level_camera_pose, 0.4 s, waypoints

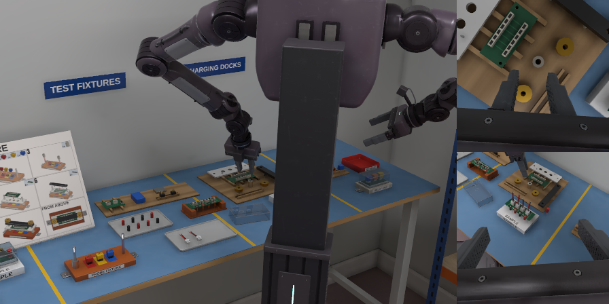R 450 642 1752, -76 52 39, 32 -22 92, 110. L 79 841 1899, 15 92 35, 91 0 -41, 34. Base. Camera 922, 1 38 93, 100 -2 0
R613661688424552539532478592110 L520710725515592535591500459034 B500500500

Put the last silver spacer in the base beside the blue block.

L524715729516593534590500457034
